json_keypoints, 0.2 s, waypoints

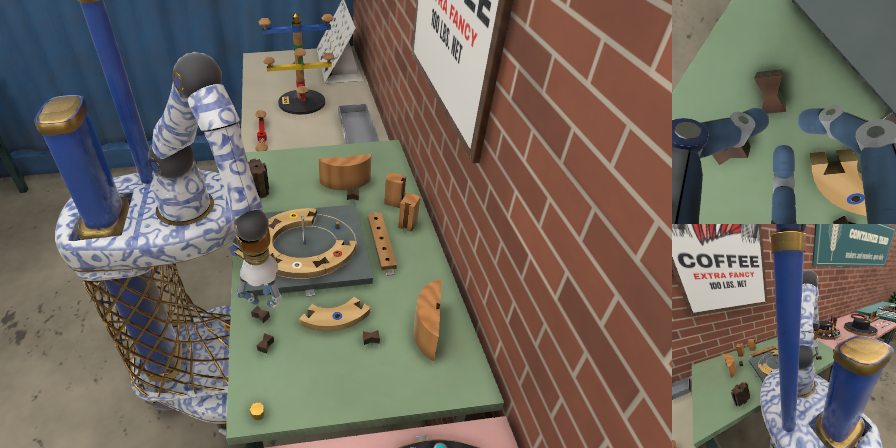R 265 -294 74, 0 1 -100, 98 21 0, 27, tips 0 -22 145, 18 11 145, -19 11 145. Base. Camera 355 -1145 1068, 8 74 -67, 99 -13 -2
{"arm": {"points": [264.7, -294.6, 194.1, 241.9, -298.6, 74.0, 288.2, -288.6, 74.2], "thumb": [0.0, -22.1, 145.5], "index": [18.3, 10.7, 144.8], "middle": [-18.9, 10.6, 144.8]}, "base": [0.0, 0.0, 0.000]}

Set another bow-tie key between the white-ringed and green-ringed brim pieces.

{"arm": {"points": [256.2, -301.0, 176.7, 232.6, -308.2, 56.6, 280.8, -292.8, 56.8], "thumb": [0.0, -24.5, 146.7], "index": [21.9, 12.8, 147.1], "middle": [-21.4, 11.9, 147.0]}}
